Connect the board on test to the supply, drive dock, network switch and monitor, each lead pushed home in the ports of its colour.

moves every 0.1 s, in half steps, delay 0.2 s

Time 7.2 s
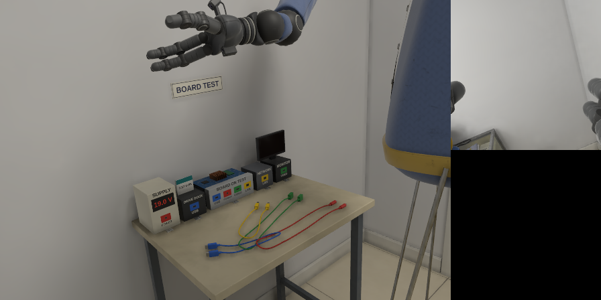C517 R470497434412506453462551577136t500420677i515579679m485579679e587437559

R511558512438514472500t500506500i500488500m500488500e508582515
R512562514438516472500t500507500i500488500m500488500e508580515
R514566517436518471500t500507500i500488500m500488500e509584511
R514568515432518470500t500508500i500488500m500488500e510584507
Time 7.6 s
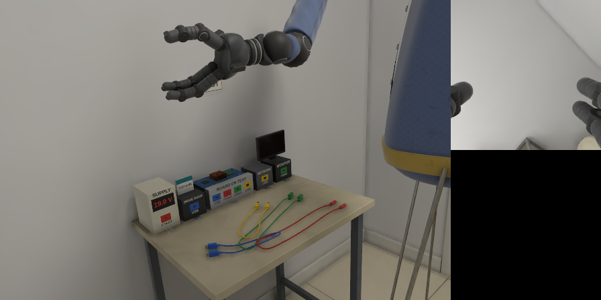C517 R471509437409506459484586549114t500428677i515565678m485565678e586453561

R514572515430520470500t500508500i500488500m500488500e512590508
R514574515430522470500t500509500i500488496m500488496e511588504
R515578513427524471500t500509500i500488490m500488490e515590500
R517580514423524472500t500510500i500487483m500487483e514590496
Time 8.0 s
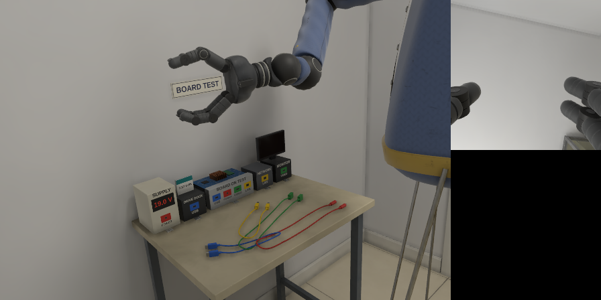C517 R474524441406509468509600501089t500438677i515550678m485550678e588472562

R519582514421526471500t500509500i500489487m500489487e517588493
R520588515420530473500t500512493i500490493m500490493e517588493
R519588514420532473500t500512488i500497498m500497498e515590486
R519588512420534475500t500512484i500495499m500495499e517584486
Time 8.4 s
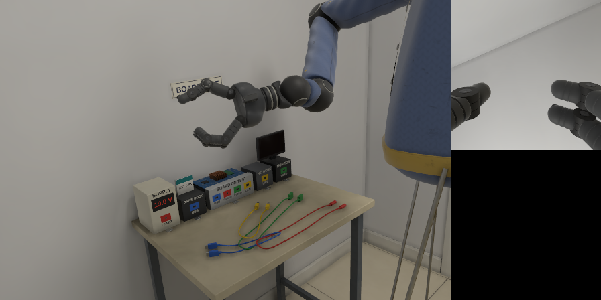C517 R477542445403515479524580446061t500450676i515533661m485533661e590491561

R520588510419536477500t500511488e516584482
R522588511419538479500t500509494e515582478
R522588511418542480500t500505500i500499500m500499500e517580478
R520586510417544482500t500501503i500494498m500494498e518576476
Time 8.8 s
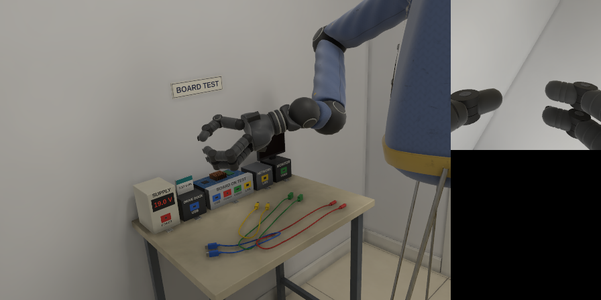C517 R481561449403524492516531406039t500467659i515528660m485528660e593509556

R518584510419546485500t500494501i500499500m500499500e517572474
R518582510420548487500t500504498i500499500m500499500e515568473
R518576508424550489500t500504498i500503501m500503501e512562474
R517574507426550489500e514556475
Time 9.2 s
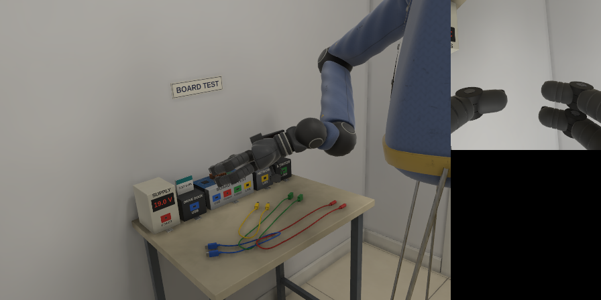C517 R485580453406535504485471405036t500467660i515525659m485525659e596526551

R515568507427552492500e515550478
R514566509428554494500e517546478
R512562508432554495500e517538480
R512558508436554497500e517530486
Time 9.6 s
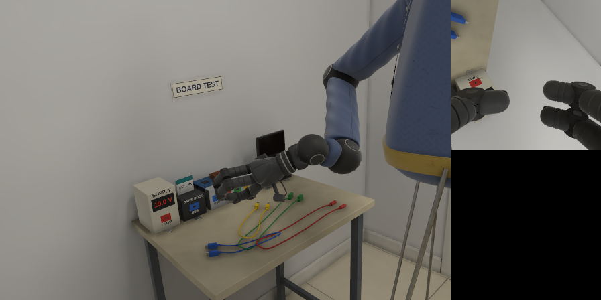C517 R489596455413547515453431445033t500471659i515527660m485527660e598538545

R510556507438552497500e522522490
R510554509440552498500e532522491
R510554509444552499500e544524493
R510554509448552500500e557528491
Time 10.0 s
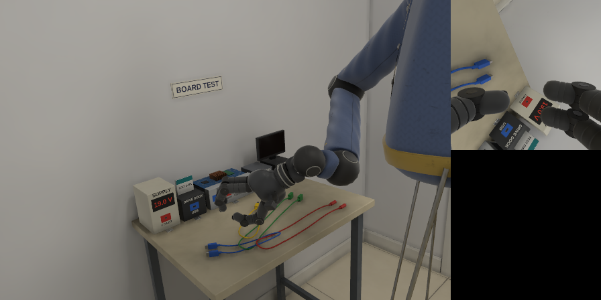C517 R491609458422558523441419503033t500472659i515527660m485527660e602545541

R508556509451550501500e571536487
R506556508456546501500
R505556506462540501500
R503554505468532501500e580552465
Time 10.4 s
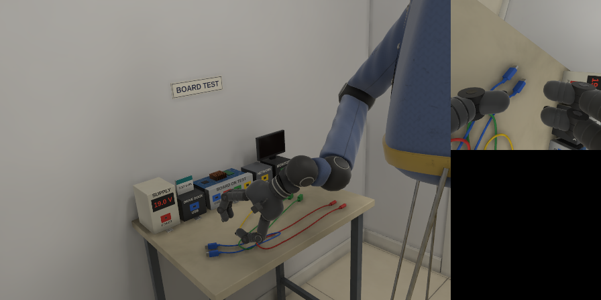C517 R492622461431568527451430552033t500472659i515527660m485527660e614554537

R497550503477524501500e561544465
R491542501485516502500e541534469
R492524498e523520480
R497508495498502499500e514508494
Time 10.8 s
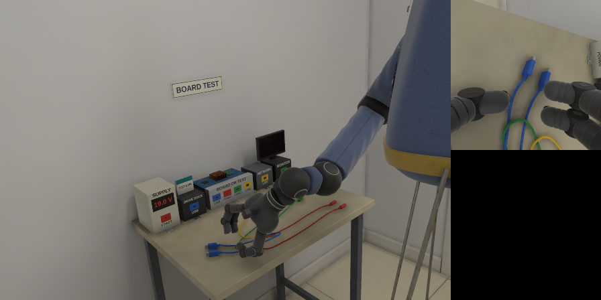C517 R492633463437573527466443575033t500472659i515527660m485527660e624563530

hold
hold
hold
hold
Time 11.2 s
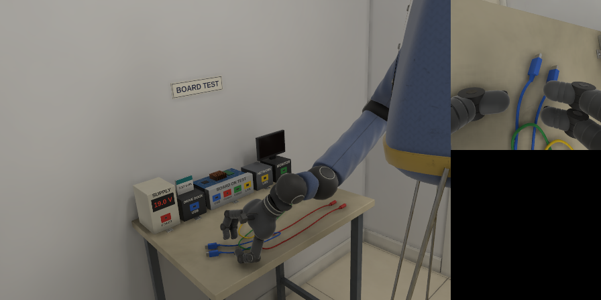C517 R491636462438574527467445577033t500472659i515527660m485527660e625564529

R499496496
R500494494
hold
R500496494
hold
